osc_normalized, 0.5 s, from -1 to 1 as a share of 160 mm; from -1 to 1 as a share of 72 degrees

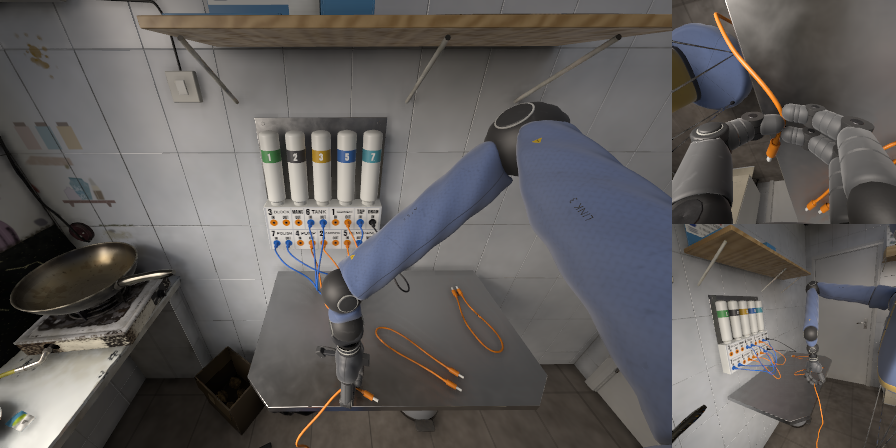R 507 12 35, -1 -8 -100, 99 -13 0, 0, tips 0 -11 159, 15 7 160, -15 7 161. Base. Head 7 31. Camera 146 9 773, 85 11 -51, 13 -99 0

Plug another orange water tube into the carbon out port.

[-0.026, -0.007, 0.087, 0.000, 0.000, 0.000, 1.00, 0.000, 0.000, 0.000, 0.000, 0.000, 0.000, 0.000, 0.000, 0.000, 0.000, 0.000, 0.000, 0.000, 0.000]
